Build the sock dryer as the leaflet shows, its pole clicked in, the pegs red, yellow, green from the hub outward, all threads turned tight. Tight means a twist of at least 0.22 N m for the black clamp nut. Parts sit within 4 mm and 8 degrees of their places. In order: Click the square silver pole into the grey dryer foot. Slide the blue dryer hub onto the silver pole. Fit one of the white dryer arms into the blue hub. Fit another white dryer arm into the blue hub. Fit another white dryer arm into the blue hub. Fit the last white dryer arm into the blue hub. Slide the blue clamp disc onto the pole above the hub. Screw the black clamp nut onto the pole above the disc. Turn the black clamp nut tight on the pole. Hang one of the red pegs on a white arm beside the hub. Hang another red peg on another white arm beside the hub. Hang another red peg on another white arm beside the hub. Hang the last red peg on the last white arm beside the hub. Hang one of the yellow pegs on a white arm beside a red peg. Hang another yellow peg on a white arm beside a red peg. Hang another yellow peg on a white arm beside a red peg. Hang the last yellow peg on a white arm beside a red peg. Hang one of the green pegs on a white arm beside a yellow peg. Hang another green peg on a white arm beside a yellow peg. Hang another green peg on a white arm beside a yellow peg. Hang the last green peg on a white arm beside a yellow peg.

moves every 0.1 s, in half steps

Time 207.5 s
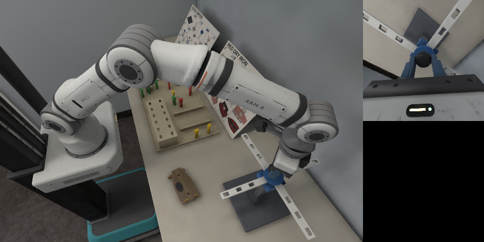C552 R563639310500600500552500585033e476557334

R510520495
R501520498
R498518499
hold
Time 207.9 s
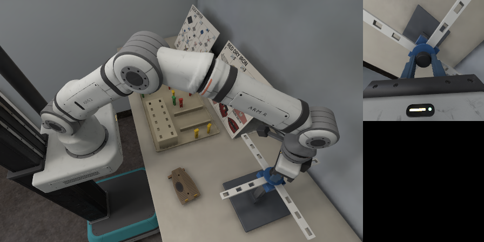C552 R564643309500600500552500585033e478559334

R500504500
hold
hold
R500502500500546500500
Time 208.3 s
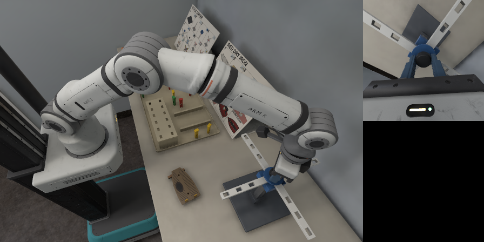C552 R564643309500600500554500584033e478560334

R498502499500592500500
R498502499500614500500
R498500499499616502500
R500500500499616502500
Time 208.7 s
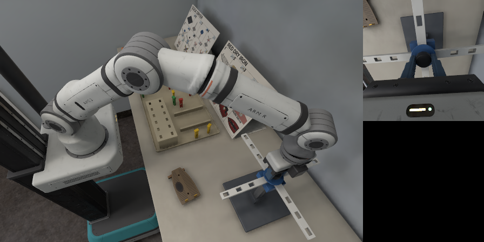C552 R564644309500600500595500530033e478560334

R500500500499618502500
R498500499499618502500
R498500499499616502500
R498500499499616502500
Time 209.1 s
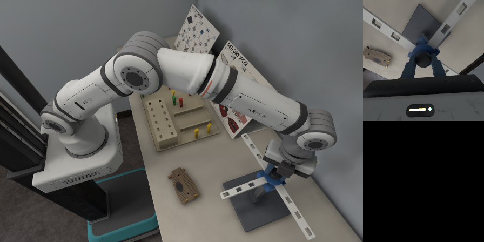C552 R564644310501600500581500442033e478559333

R500500500499616504500
R500500500499618504500
R500500500499618502500
R501500498500618500500
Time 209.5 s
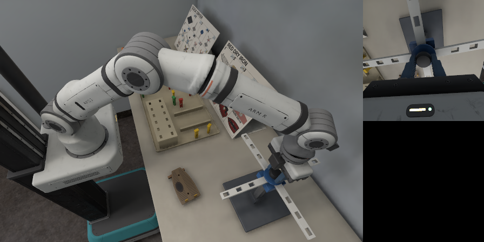C552 R564644310500600500511500401033e478560334

R501500498499616502500
R501500498497616501500
R501500498497618501500
R501502498497618501500
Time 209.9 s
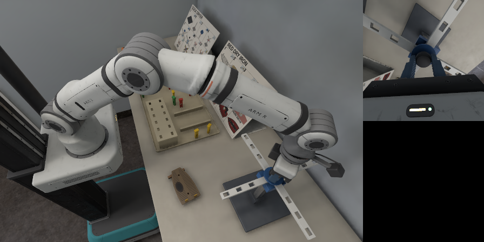C552 R564644310500600501434500424033e478560333

R501502498497616501500
R499502497497616501500
R499502497497618501500
R499502497497618503500
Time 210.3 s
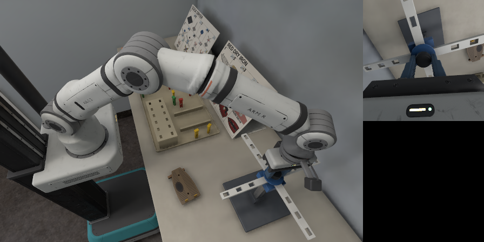C552 R564644310501600501400501497033e478560333

R499502497497616503500
R499502497499616504500
R499502497499618502500
R499502497499618502500
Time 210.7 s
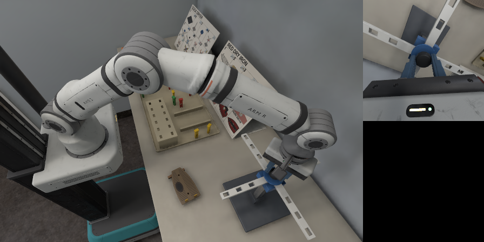C552 R564644310500600500430500572033e478560334

R499502497499616502500
R499502497499616502500
R499502497499610502500
R499500497499572502500
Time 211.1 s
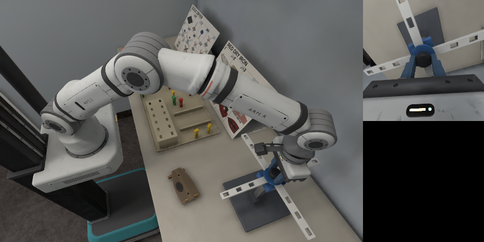C552 R564644310500600500493500600033e478560334

R498500499499530502500
hold
hold
R499500497500500500510
hold
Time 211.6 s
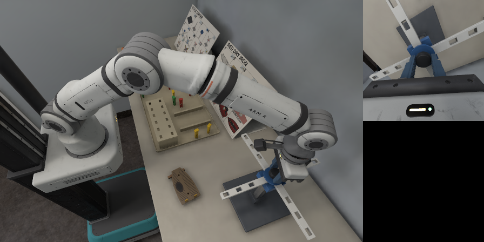C552 R564644310500600500507500600033e478560334

hold
hold
R500500500
hold
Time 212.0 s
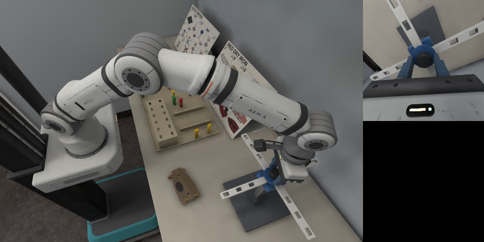C552 R564644309500600500507500600043e478560333

R499500502500492500500
R499498502500452500500
R500498500500410500500
R500500500501388498500
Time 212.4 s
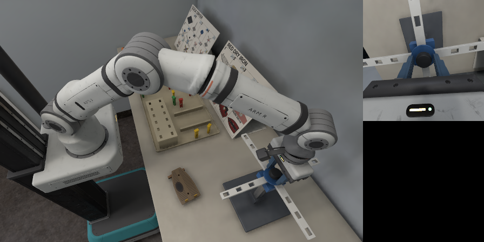C552 R564644310500600500475500597043e478560334

R500500500503384499500
R500498500502382501500
R500500500500382500500
R500500500501382498500
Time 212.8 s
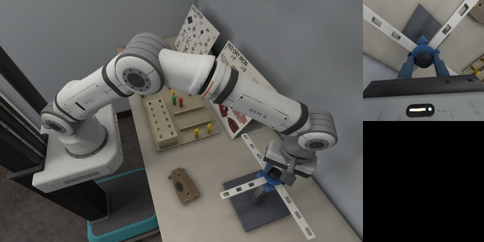C552 R564644310500600500407500538043e479560334

R498500499501382498500
R498498499500382500500
R500500500500382500500
R502500501502382501500
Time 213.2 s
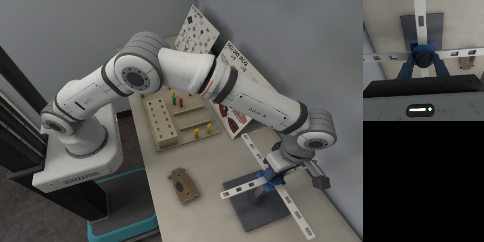C552 R564644310500600500410500457043e478560334

R500500500502382501500
R498500499500382500500
R498500499501382498500
R500498500501382498500
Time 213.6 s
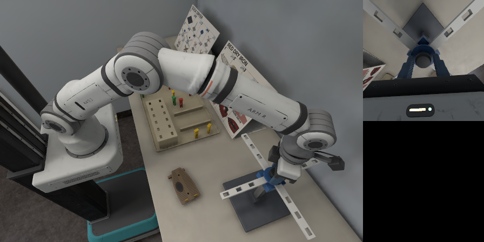C552 R564644309500600500472500404043e478560334

R500498500500382500500
R500500500500382500500
R500500500502382501500
R500500500502382501500
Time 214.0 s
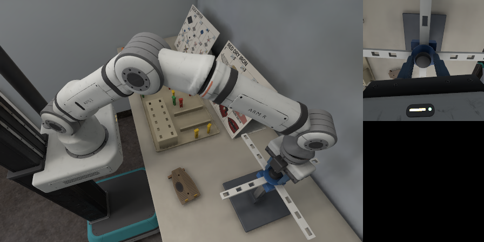C552 R564644309500600500552500415043e478560333

R500500500500382500500
R500500500501382498500
R498498499501382498500
R498498499501382498500
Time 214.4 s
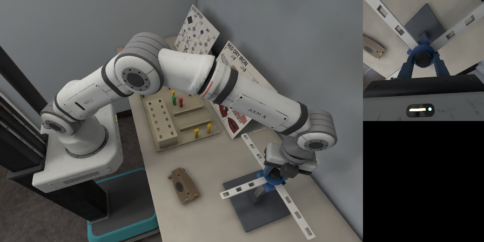C552 R564644309500600500598500481043e478560333

R500500500500382500500
R500500500500382500500
R500500500500382500500
R500498500503382499500
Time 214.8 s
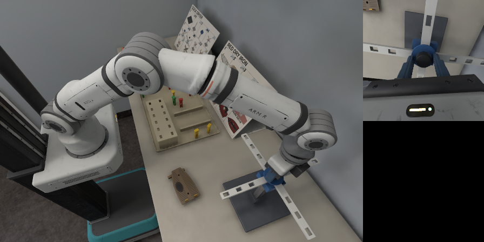C552 R564644309500600500580500561043e478560334

R500498500503390499460
R500500500500428500460
R498500499500470500460
R499500502500494500463
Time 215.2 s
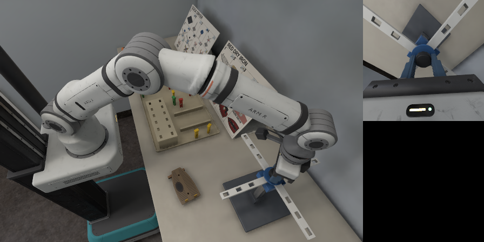C552 R564644310500600500547500588033e478560334

R498500499
hold
hold
hold
R498500499500548500500
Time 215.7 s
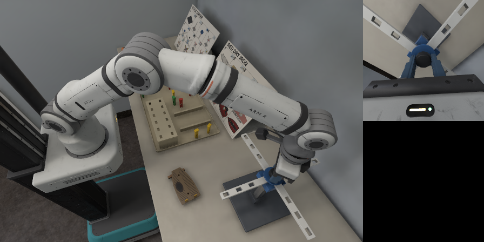C552 R564644310500600500549500587032e478560334

R498500499500594500500
R498500499500618500500
R500500500500618500500
R500500500499618502500
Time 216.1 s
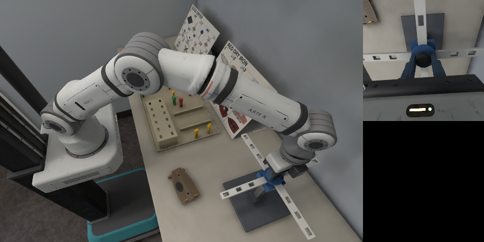C552 R564644309500600500594500534032e478560333

R500500500499618502500
R500500500497618501500
R500500500497618501500
R500500500499618502500
